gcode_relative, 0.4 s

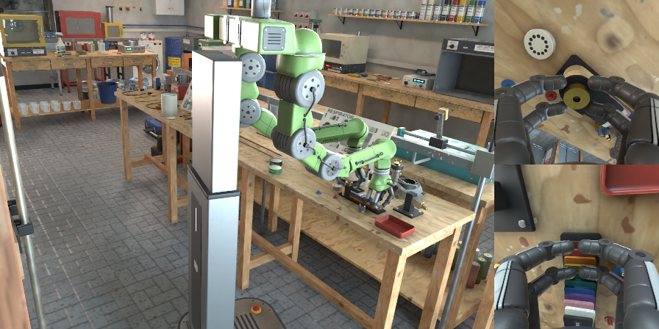R 552 -91 839, 14 4 -99, -96 -23 -14, 3, tips 18 -10 130, 18 9 130, -18 10 130, -18 -9 130. L 511 63 867, 0 0 -100, 80 -60 0, 23, tips 19 20 131, 18 -19 130, -18 -19 130, -18 19 131. Base. Camera -502 -1263 1574, 35 86 -37, 93 -36 5

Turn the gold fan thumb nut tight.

T1 G91 G1 X-0.3 Y0.1 Z-1.2 A0.0 B0.0 C0.0 S2.6
T2 G91 G1 X-0.2 Y0.0 Z3.4 A0.0 B0.0 C50.8 S22.8
